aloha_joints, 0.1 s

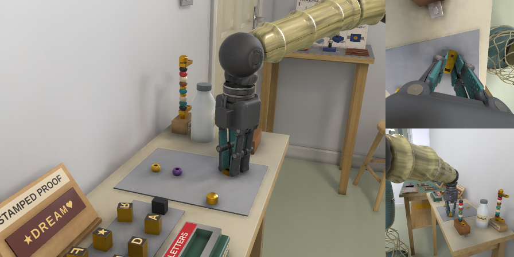R joints 126 54 58 125 -73 -77 -6, 593 -218 20, 0 1 -100, -93 36 0, 19. Torso joints 459. Camera 327 518 399, 41 -83 -36, -89 -45 2
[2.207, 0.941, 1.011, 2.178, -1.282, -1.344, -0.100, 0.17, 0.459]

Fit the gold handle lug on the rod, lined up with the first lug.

[2.222, 0.942, 1.014, 2.174, -1.266, -1.354, -0.088, 0.10, 0.459]
